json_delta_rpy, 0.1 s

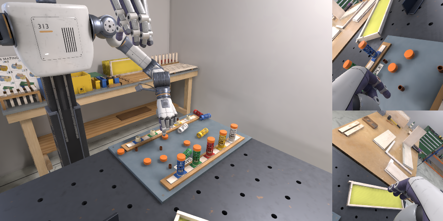R 634 30 1337, 0 0 -100, 100 0 0, 96, tips 15 -12 123, 21 106 124, 4 106 125, -13 107 122, -28 104 102. L 478 248 937, -1 0 -100, -89 45 1, 15, tips 15 -26 124, 15 -69 125, 7 -43 72, -10 -40 64, -22 -40 58. Base. Camera 1039 -214 1378, -69 59 -43, 65 76 1

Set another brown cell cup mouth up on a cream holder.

{"left": {"position": {"x": 9.3, "y": -10.2, "z": -8.4}, "rotation": {"roll": -0.1, "pitch": -0.4, "yaw": -0.5}, "ring": {"ring_x": 0.0, "ring_y": 0.0, "ring_z": 1.3}}}
